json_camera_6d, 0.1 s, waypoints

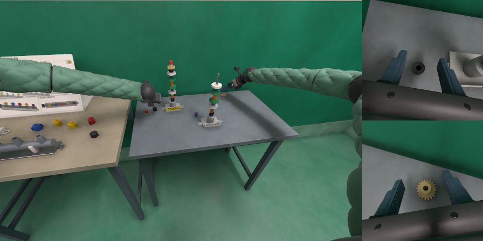R 329 -239 1034, -46 20 87, 76 -41 50, 64. L -174 -118 889, -3 9 100, 100 -3 3, 52. Camera 546, 0 -77 -64
{"right": {"position": [0.329, -0.239, 1.034], "rotation": [-0.455, -0.890, -0.036, 0.763, -0.410, 0.499], "gripper": 0.064}, "left": {"position": [-0.174, -0.118, 0.889], "rotation": [-0.034, -0.996, 0.087, 0.999, -0.031, 0.029], "gripper": 0.052}}

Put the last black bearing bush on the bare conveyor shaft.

{"right": {"position": [0.329, -0.239, 1.034], "rotation": [-0.455, -0.890, -0.036, 0.763, -0.410, 0.499], "gripper": 0.064}, "left": {"position": [-0.175, -0.093, 0.911], "rotation": [-0.033, -0.996, 0.088, 0.999, -0.030, 0.028], "gripper": 0.042}}
